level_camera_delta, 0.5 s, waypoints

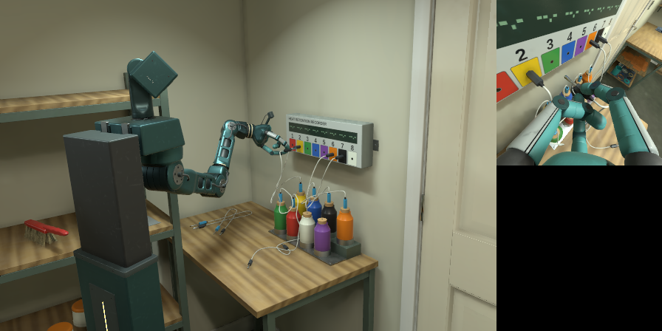R 136 361 1668, 82 44 -36, -50 26 -83, 18, tips 0 29 106, 10 6 151, -10 6 151. Base. Camera 755, -1 25 97, 100 5 0

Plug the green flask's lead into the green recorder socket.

R533507509500500500499t500500501i480489486m520489486 B500500500
